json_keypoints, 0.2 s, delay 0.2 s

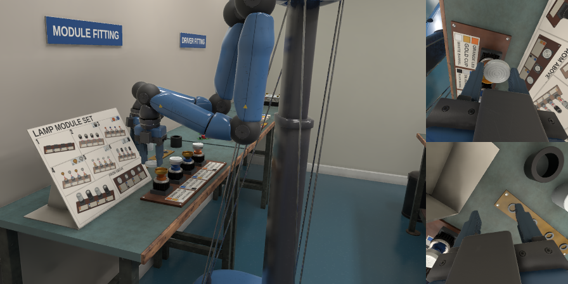R 472 -163 911, 10 6 -99, 45 -90 0, 62. L 375 106 935, -3 -9 -100, 95 -33 0, 45. Base. Camera 240 1278 1314, -6 -97 -25, -100 5 4
{"right": {"points": [459.7, -169.4, 1030.2, 453.6, -126.1, 911.1, 490.2, -199.6, 910.8]}, "left": {"points": [379.3, 117.3, 1054.6, 406.1, 95.5, 935.1, 344.4, 116.8, 935.3]}, "base": [0.0, 0.0, 0.000]}

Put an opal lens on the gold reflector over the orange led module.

{"right": {"points": [550.7, -177.2, 1013.3, 551.8, -130.5, 895.4, 588.1, -204.1, 895.1]}, "left": {"points": [353.5, 84.5, 1053.8, 371.1, 59.2, 934.5, 323.0, 88.2, 934.5]}, "base": [0.0, 0.1, 0.000]}
